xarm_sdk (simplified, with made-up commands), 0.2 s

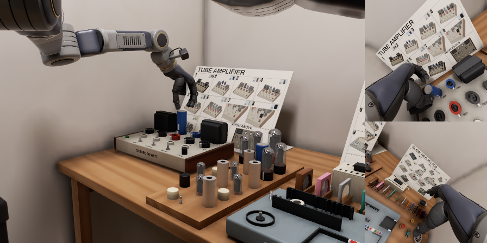R 481 -312 332, 0 0 -100, 100 0 0, 96, tips 15 -12 123, 21 106 124, 4 106 125, -13 107 122, -28 104 102. L 671 413 153, 0 0 -100, -100 4 0, 43, tips 15 -18 124, 24 -75 125, 6 -76 125, -10 -40 64, -22 -40 58. Base. Camera -147 -355 342, 71 67 -22, 69 -73 0
right.set_servo_cartesian([481.4, -312.1, 332.3, -179.9, -0.1, 90.0])
right.set_gripper_position(850)
right.move_thumb(15.0, -12.0, 123.1)
right.move_index(21.1, 105.6, 124.2)
right.move_middle(4.0, 106.3, 125.3)
right.move_ring(-12.5, 106.7, 121.6)
right.move_little(-28.1, 104.4, 102.2)
left.set_servo_cartesian([670.5, 413.0, 152.9, -179.9, 0.2, -92.1])
left.set_gripper_position(377)
left.move_thumb(15.0, -18.2, 124.1)
left.move_index(23.6, -75.4, 125.2)
left.move_middle(6.2, -76.0, 125.1)
left.move_ring(-10.1, -40.4, 64.2)
left.move_little(-22.0, -39.6, 58.5)
base.move(0.0, 0.0, 0.0)

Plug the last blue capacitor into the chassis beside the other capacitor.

right.set_servo_cartesian([481.5, -312.4, 332.2, -179.9, -0.2, 90.0])
left.set_servo_cartesian([667.1, 374.5, 157.1, -179.9, 0.1, -95.6])
left.set_gripper_position(381)
left.move_thumb(15.2, -18.4, 123.8)
left.move_index(23.5, -75.5, 125.2)
left.move_middle(6.1, -76.3, 125.1)
left.move_ring(-10.1, -40.4, 66.2)
left.move_little(-21.8, -39.7, 58.9)
base.move(-0.1, 0.0, 0.0)
